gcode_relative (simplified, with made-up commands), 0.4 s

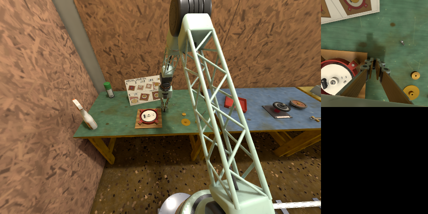R 832 127 46, 0 0 -100, -7 -100 0, 10. Camera 63 206 794, 72 -4 -69, -5 -100 0

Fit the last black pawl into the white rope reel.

G91 G1 X-28.8 Y55.7 Z40.3 A-0.2 B-0.1 C9.0 S0.0
